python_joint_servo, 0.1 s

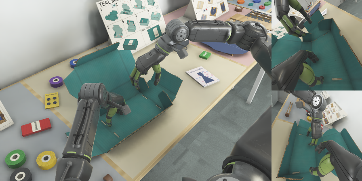R joints 99 32 -87 94 98 -61 1, 501 -19 118, -1 0 -100, 46 89 -1, 57, tips 15 11 125, 24 83 125, 6 83 125, -10 40 66, -22 39 60. L joints 72 43 -65 96 88 -67 -24, 518 125 23, 8 3 -100, -35 94 0, 56, tips 15 -12 124, 24 -83 125, 6 -82 125, -10 -40 64, -21 -40 58. Torso joints 248. Base. Camera 26 482 669, 56 -52 -65, -67 -74 2
right.servo_j([1.736, 0.553, -1.511, 1.640, 1.719, -1.065, 0.015])
right.gripper.move(0.057)
right.move_thumb(0.015, 0.011, 0.125)
right.move_index(0.024, 0.083, 0.125)
right.move_middle(0.006, 0.083, 0.125)
right.move_ring(-0.010, 0.040, 0.066)
right.move_little(-0.022, 0.039, 0.060)
left.servo_j([1.257, 0.753, -1.140, 1.673, 1.529, -1.173, -0.415])
left.gripper.move(0.056)
left.move_thumb(0.015, -0.012, 0.124)
left.move_index(0.024, -0.083, 0.125)
left.move_middle(0.006, -0.082, 0.125)
left.move_ring(-0.010, -0.040, 0.064)
left.move_little(-0.021, -0.040, 0.058)
torso.move(0.248)
base.move(0.000, 0.000, 0.000)

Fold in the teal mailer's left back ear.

right.servo_j([1.632, 0.503, -1.500, 1.578, 1.752, -1.041, -0.150])
right.move_index(0.023, 0.083, 0.125)
right.move_ring(-0.010, 0.040, 0.067)
left.servo_j([1.288, 0.845, -1.097, 1.698, 1.561, -1.229, -0.253])
left.gripper.move(0.057)
left.move_thumb(0.015, -0.011, 0.124)
left.move_index(0.024, -0.082, 0.125)
left.move_middle(0.006, -0.083, 0.125)
left.move_ring(-0.010, -0.040, 0.066)
left.move_little(-0.021, -0.040, 0.060)
